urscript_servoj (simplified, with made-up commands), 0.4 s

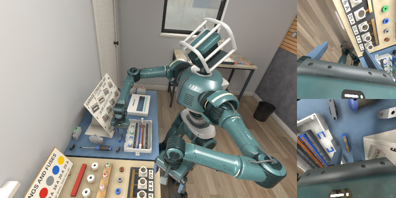R joints 84 17 -104 78 -92 74 -1, 502 -60 46, 0 0 -100, 89 -46 0, 30. L joints 94 78 -88 113 -88 95 -115, 388 377 198, 0 1 -100, 51 -86 -1, 110. Torso joints 450. Base. Camera 619 659 847, -31 -75 -58, -94 34 6
right: servoj([1.4687, 0.3043, -1.8131, 1.3656, -1.6130, 1.2880, -0.0162])
right: rq_move(186)
left: servoj([1.6340, 1.3689, -1.5416, 1.9691, -1.5277, 1.6572, -2.0088])
left: rq_move(0)
set_torso([0.450])
set_base([0.000, 0.000, 0.0000])

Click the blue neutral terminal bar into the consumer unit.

right: servoj([1.4335, 0.2831, -1.8535, 1.3232, -1.6262, 1.2307, -0.0267])
right: rq_move(184)
set_base([0.000, 0.000, 0.0001])
